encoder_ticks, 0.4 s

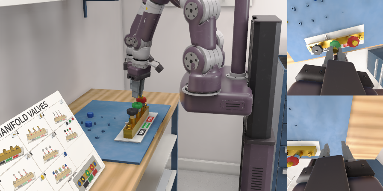R joints 10 22 31 98 0 29 -22, 425 -252 121, 0 0 -100, 21 -98 0, 41. L joints -35 3 41 106 -4 21 16, 340 -2 157, 13 -6 -99, -40 -92 0, 17. Torso joints 789. Base. Camera -32 1356 590, 23 -93 -30, -97 -24 -2
2159,2302,2402,3160,2047,2377,1800,41,1647,2085,2520,3259,2000,2286,2225,17,789,0,0,2048

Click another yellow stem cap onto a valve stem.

2159,2302,2402,3160,2047,2377,1800,41,1648,2098,2527,3252,1998,2273,2226,0,789,0,0,2048
